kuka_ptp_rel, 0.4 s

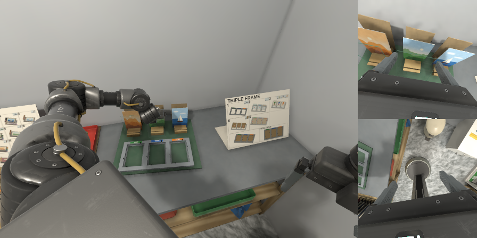R joints 148 5 -126 125 -35 33 -152, 380 -73 409, 0 0 -100, 0 -100 0, 110. L joints 60 74 -79 105 -52 -58 -29, 520 605 173, 53 53 -66, 72 -69 1, 99. Torso joints 877. Head 42 41. Camera 113 57 731, 56 50 -66, 67 -74 0

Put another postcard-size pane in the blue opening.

R: PTP_REL {A1 -0.03, A2 -0.02, A3 -0.03, A4 -0.07, A5 -0.01, A6 0.03, A7 -0.06}
L: PTP_REL {A1 1.98, A2 -2.61, A3 3.42, A4 -10.50, A5 -12.85, A6 27.68, A7 0.40}
L: GRIP(93.3)
